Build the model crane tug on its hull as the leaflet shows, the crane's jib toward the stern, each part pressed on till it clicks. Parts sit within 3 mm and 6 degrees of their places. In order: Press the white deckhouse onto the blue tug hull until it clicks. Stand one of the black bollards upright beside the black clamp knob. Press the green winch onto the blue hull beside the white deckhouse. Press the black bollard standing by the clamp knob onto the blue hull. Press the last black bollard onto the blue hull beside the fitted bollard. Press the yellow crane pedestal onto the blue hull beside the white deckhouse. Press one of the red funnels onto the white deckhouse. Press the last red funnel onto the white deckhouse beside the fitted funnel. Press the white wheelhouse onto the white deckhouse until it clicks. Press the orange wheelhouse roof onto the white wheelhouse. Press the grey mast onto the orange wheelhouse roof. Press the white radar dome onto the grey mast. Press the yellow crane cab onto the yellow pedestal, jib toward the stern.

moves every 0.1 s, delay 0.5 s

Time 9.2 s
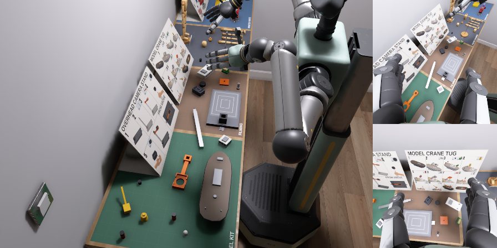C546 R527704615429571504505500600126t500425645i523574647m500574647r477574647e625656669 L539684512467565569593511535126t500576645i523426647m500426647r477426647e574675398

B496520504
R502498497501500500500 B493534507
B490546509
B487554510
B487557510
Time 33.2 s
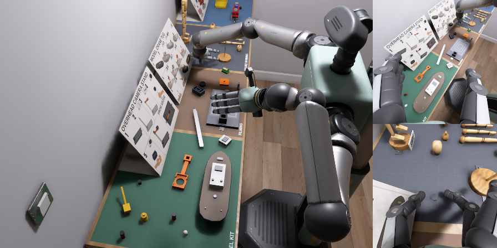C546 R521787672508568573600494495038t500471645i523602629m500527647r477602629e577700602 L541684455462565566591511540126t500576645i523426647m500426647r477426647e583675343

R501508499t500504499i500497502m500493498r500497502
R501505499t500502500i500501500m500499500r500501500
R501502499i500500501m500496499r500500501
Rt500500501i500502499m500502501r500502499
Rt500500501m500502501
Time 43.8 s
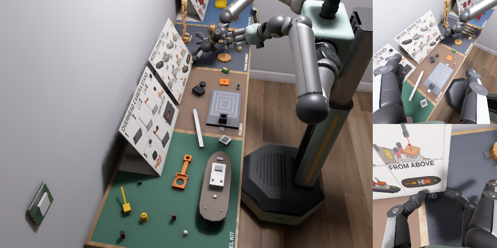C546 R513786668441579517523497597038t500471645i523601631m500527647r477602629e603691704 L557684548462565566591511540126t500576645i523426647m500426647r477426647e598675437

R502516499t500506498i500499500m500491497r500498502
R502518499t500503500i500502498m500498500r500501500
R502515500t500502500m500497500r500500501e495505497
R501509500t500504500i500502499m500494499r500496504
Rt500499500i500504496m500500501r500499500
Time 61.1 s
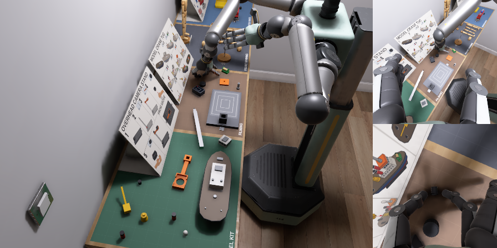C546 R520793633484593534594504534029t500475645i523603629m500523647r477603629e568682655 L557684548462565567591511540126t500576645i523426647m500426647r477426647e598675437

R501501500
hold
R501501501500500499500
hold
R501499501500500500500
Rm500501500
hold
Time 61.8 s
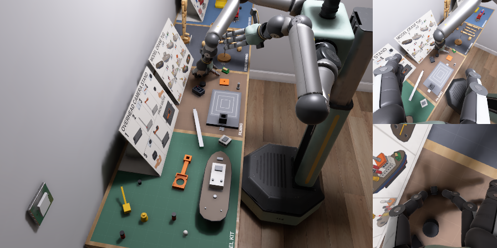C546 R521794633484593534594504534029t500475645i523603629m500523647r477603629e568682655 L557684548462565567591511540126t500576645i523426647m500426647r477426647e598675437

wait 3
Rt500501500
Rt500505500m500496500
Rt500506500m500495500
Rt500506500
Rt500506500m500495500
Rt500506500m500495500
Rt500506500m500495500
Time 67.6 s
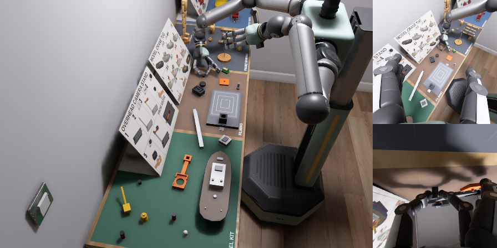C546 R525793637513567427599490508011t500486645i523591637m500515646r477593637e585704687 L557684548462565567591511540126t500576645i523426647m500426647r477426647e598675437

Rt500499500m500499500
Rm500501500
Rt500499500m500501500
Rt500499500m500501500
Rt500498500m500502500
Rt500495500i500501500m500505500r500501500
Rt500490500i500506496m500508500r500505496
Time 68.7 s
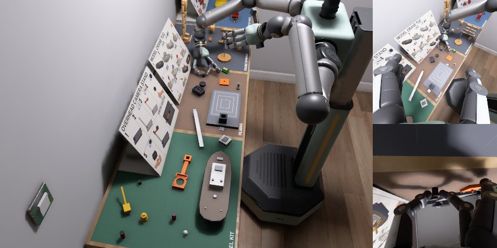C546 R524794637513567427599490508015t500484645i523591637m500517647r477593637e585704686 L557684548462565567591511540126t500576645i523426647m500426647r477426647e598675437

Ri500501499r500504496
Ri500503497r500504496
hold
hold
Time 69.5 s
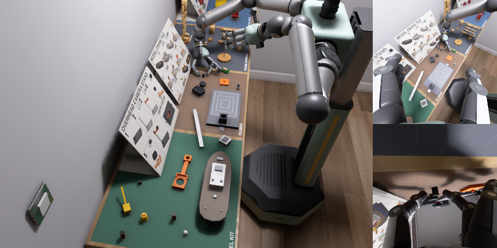C546 R524794637513567427599490508031t500474645i523600631m500524647r477601630e585704686 L557684548462565567591511540126t500576645i523426647m500426647r477426647e598675437

R501477500
hold
R501497500
hold
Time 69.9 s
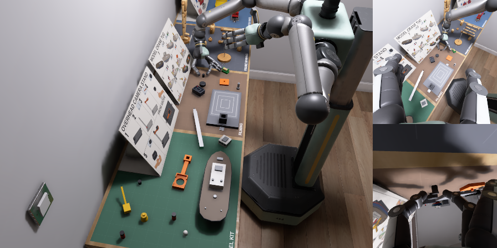C546 R525792637513567427599490508031t500474645i523600631m500524647r477602629e586703688 L557684548462565567591511540126t500576645i523426647m500426647r477426647e598675437

hold
R504493500503497500500t500497500m500503500
R507486501507495501500
R510485501512492502500t500498500
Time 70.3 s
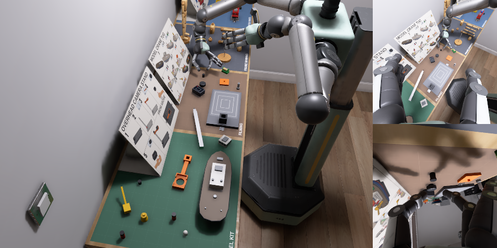C546 R525785637513567427599490508031t500474645i523600631m500524647r477602629e587700689 L557684548462565567591511540126t500576645i523426647m500426647r477426647e598675437

R514489502516489503500m500501500
R517491502520485504500
R520493504524483506500
R522495504525483508500
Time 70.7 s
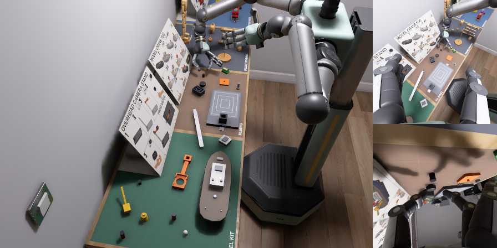C546 R525783637515569430599490510034t500473645i523600631m500525647r477602629e587696690 L557684548463565566591511540126t500576645i523426647m500426647r477426647e598675437

R523496504524483509500
R524497504523483511500e500474494
R525499504524482513500
R525500505523482514500
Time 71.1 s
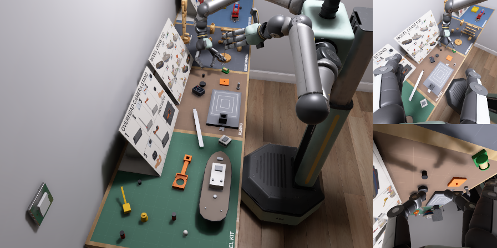C546 R531779639521586453596491526036t500472645i523600631m500527647r477602629e585684688 L557684548462565567591511540126t500576645i523426647m500426647r477426647e598675437

R525501505522483514500
R524503504520484515500
R523504505518485515500
R520505505515487514500
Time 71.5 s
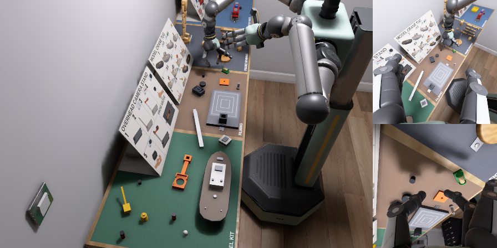C546 R542778643510599497586493550036t500472645i523600631m500527647r477602629e586672687 L557684548463565567591511540126t500576645i523426647m500426647r477426647e598675437

R518506504512489513500
R515508504510491511500
R511508503508492510500
R508510502504495506500
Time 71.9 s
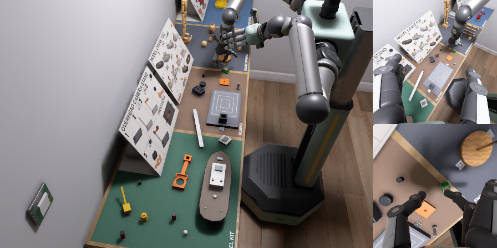C546 R552779646485595526573493568036t500472645i523600631m500527647r477602629e584668682 L557684548463565567591511540126t500576645i523426647m500426647r477426647e598675437

R506511502502498503500
R504507502
R502502501500500500500
hold
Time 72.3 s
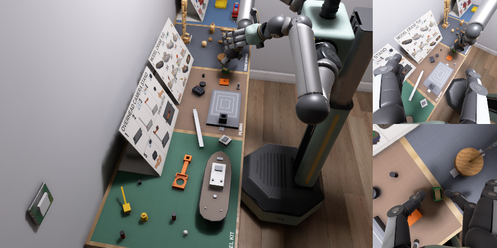C546 R557782647466587535564494577036t500472645i523600631m500527647r477602629e578671674 L557684548462565567591511540126t500576645i523426647m500426647r477426647e598675437

hold
R501503500t500502500i500502498m500498500
R501508499501500500500t500505500m500495500
R501512500e494508492
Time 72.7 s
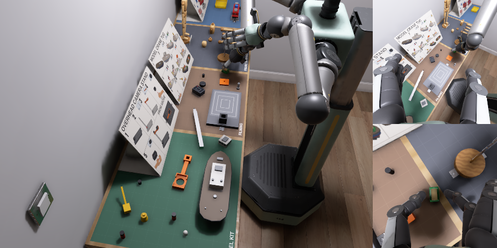C546 R558785648461584536561494579036t500472645i523600631m500527647r477602629e576674673 L557684548463565567591511540126t500576645i523426647m500426647r477426647e598675437

R501513500t500505500m500495500
R501510500t500505500i500503497m500495500
R502507500t500505500m500495500
R501503501t500505500m500495500
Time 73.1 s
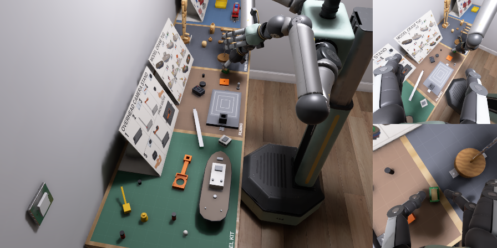C546 R558786648461585536561494579035t500473645i523600632m500526647r477602629e575676672 L557684548462565567591511540126t500576645i523426647m500426647r477426647e598675437

Rt500505500m500495500
Rt500505500m500495500
Rt500505500m500495500
Rt500505500m500495500
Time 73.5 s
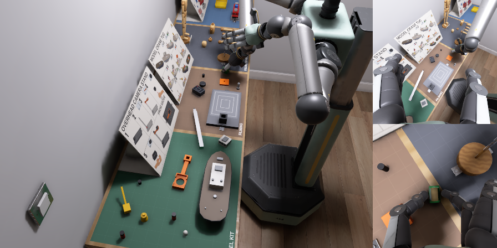C546 R558791647461584537561494579023t500478645i523599632m500520647r477602629e574679670 L557684548462565567591511540126t500576645i523426647m500426647r477426647e598675437

Rt500501499m500498499
Rt500504498i500502498m500492496r500498502
Rt500508496i500499501m500485493r500495504
Rt500511496i500496503m500483493r500494505
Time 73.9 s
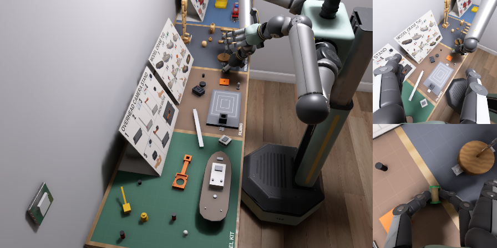C546 R558792647461584537561494579013t500483645i523599632m500515647r477602629e574679670 L557684548462565567591511540126t500576645i523426647m500426647r477426647e598675437

Ri500494504r500494505
Ri500494505r500494505
Ri500493504m500483492r500493505
Rt500509496i500493504r500493505
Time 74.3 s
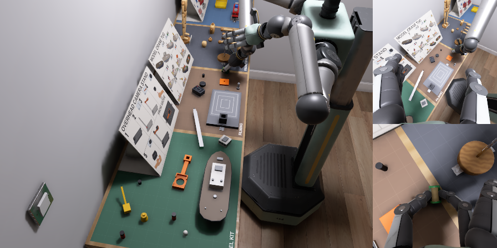C546 R558792647461584537561494579011t500484645i523598633m500514647r477602630e574679670 L557684548462565567591511540126t500576645i523426647m500426647r477426647e598675437

R501498500i500493504r500493504
R501492500i500493504r500493504
R501484500i500493504r500493504
R501472500i500494503r500493504
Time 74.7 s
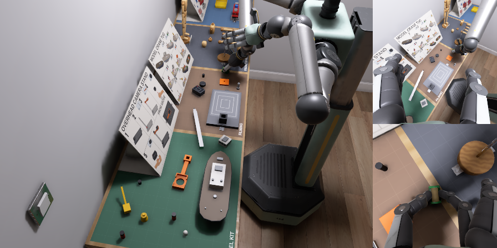C546 R558792647461584537561494579010t500486644i523592637m500514647r477595636e574679670 L557684548462565567591511540126t500576645i523426647m500426647r477426647e598675437

R501462500r500493504e509461499
R501456500e513451496
R501459499i500498501e515458499
R501475500500500499500
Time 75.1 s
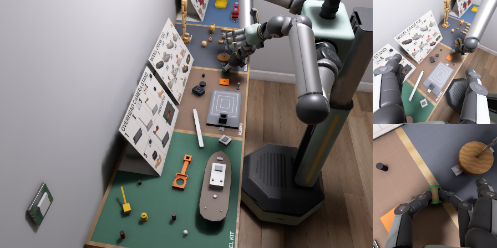C546 R558790647461584537561494579010t500486644i523584642m500514647r477586641e575676670 L557684548462565567591511540126t500576645i523426647m500426647r477426647e598675437

hold
R501500501
hold
hold
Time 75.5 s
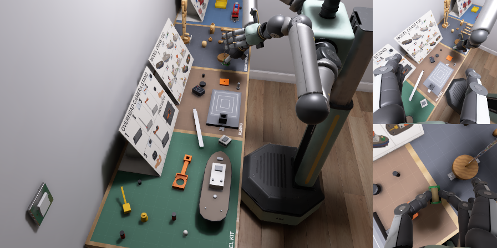C546 R558774647461584537561494579010t500486644i523579645m500514647r477579645e580659670 L557684548463565567591511540126t500576645i523426647m500426647r477426647e598675437

B500503500
B499509500
B498516500
B497523500
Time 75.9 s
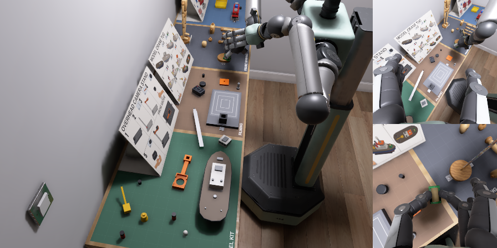C546 R558770647461585537561493579010t500486644i523578645m500514647r477578645e581657671 L557684548463565567591511540126t500576645i523426647m500426647r477426647e598675437

B496529500
B496535500
B495541500
B494546500
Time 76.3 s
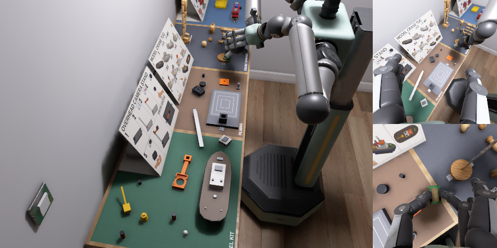C546 R558770645461585537561494579010t500486644i523578645m500514647r477578645e581657667 L557684547462565566591511540126t500576645i523426647m500426647r477426647e598675433

B494549500
B493554501
B493558500
B492562500
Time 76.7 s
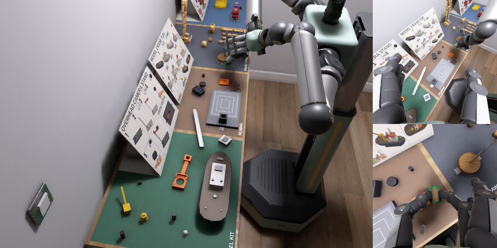C546 R558770631461585537561494579010t500486644i523578645m500514647r477578645e580657652 L556684533462565566591511540126t500576645i523426647m500426647r477426647e598675418

B492566500
B492566500
B492567500
B491569501
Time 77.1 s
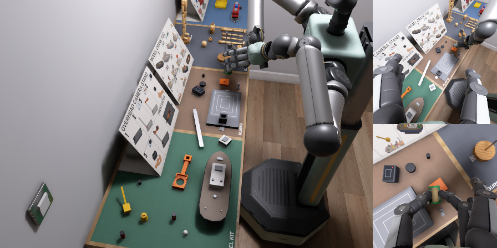C546 R557770609461585537561493579010t500486644i523578645m500514647r477578645e579657629 L555684510462565566591511540126t500576645i523426647m500426647r477426647e597675395

B491569501
B492568500
B492568500
B492567500
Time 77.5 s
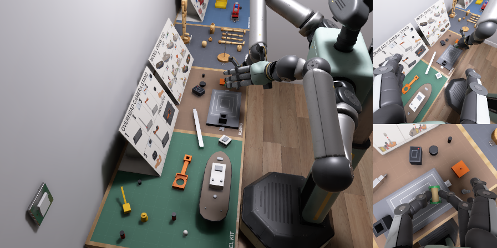C546 R555769579461585537561493579010t500486644i523578645m500514647r477578645e578657599 L554684480462564567591511540126t500576645i523426647m500426647r477426647e595675365

B492565500
B492562500
B493559500
B494554500
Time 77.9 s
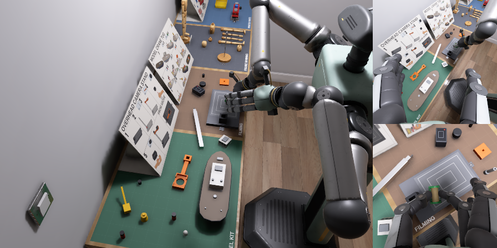C546 R554769549461584537561493579010t500486644i523578645m500514647r477578645e576657569 L553684450462564567591511540126t500576645i523426647m500426647r477426647e594675335

Rt500508497m500482491 B494550500
B494546500
B495541500
B496534501
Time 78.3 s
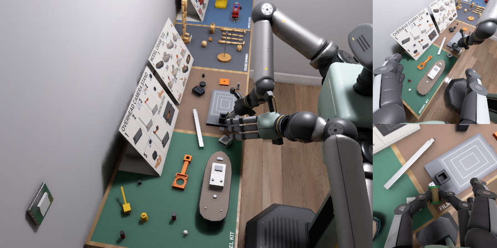C546 R553770520461585537561493579010t500486644i523578645m500514647r477578645e575657541 L551684421462564567591511540126t500576645i523426647m500426647r477426647e593675307

B496529500
B497522500
B498515500
B499509500
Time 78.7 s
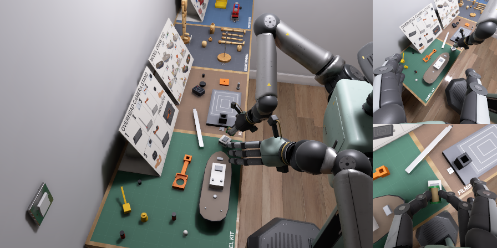C546 R552770499461585537561493579010t500485644i523578645m500514647r477578645e575657521 L550684400462565567591511540126t500576645i523426647m500426647r477426647e592674287

hold
hold
R494495500500498500500
R486491499500496500500
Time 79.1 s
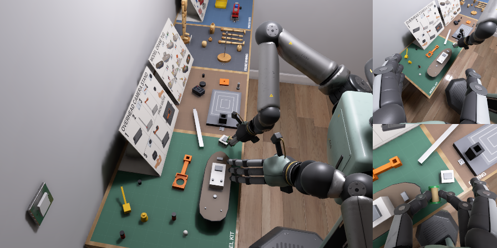C546 R551769487461584537561493579010t500485644i523578645m500514647r477578645e574657511 L550684388462564567591511541126t500576645i523426647m500426647r477426647e592674277

R475491496500493500500
R466493494500489501500
R465496490500483501500
R471499485499479500500e507511517
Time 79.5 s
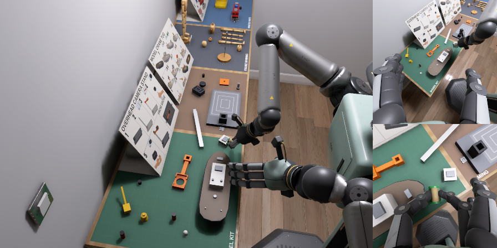C546 R550769486461585536560493580010t500485644i523578645m500514647r477578645e575656510 L550684387462565566591511540126t500576645i523426647m500426647r477426647e592674276

R486503482499479501500e506517519
R504507482499482501500e503518514
R515512483500486500500e500521513
R517516487500490500500e498526511
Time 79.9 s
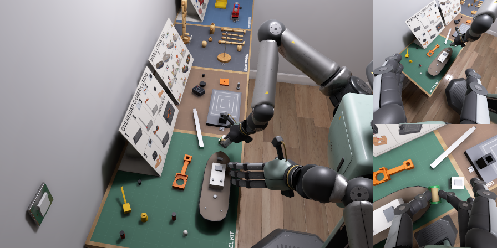C546 R539766483457584531549493587010t500485644i523578645m500514647r477578645e577657515 L550684387462564566591511541126t500576645i523426647m500426647r477426647e592675276

R513517493e497522507
R507514498499498501500e497513501
R503508499e498507500
R502502500500500500500e499504500
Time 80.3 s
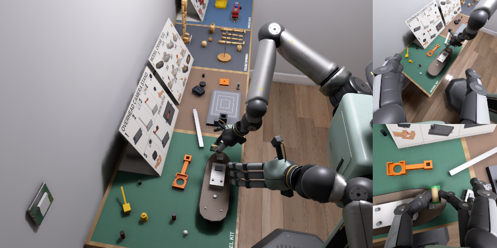C546 R534769475450585517523494597010t500485644i523578645m500514647r477578645e578664521 L550684387462565566591511540126t500576645i523426647m500426647r477426647e592675276

hold
hold
R501501500500501500500
R502503500500503500500
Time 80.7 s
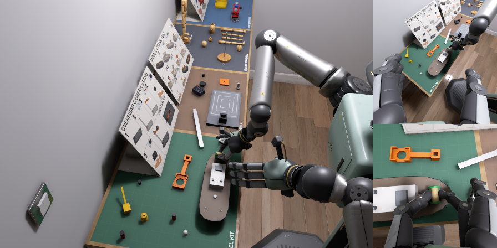C546 R539775472448585513516494599010t500485644i523578645m500514647r477578645e577670522 L550684387462565566591511540126t500576645i523426647m500426647r477426647e592675276

R502504500
R501503500
hold
hold
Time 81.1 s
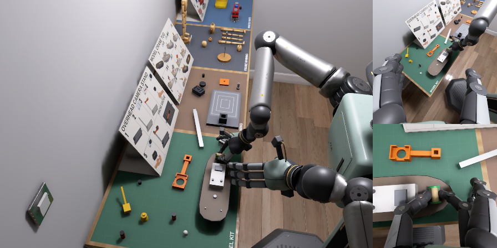C546 R539776472448585513516494599010t500485644i523578645m500514647r477578645e577671522 L550684387462565566591511540126t500576645i523426647m500426647r477426647e592675276

hold
R501501501t500518492i500504498m500469482r500503498
R501503501t500530483m500454465r500504498
R501505500t500536476i500502499m500448453r500502499
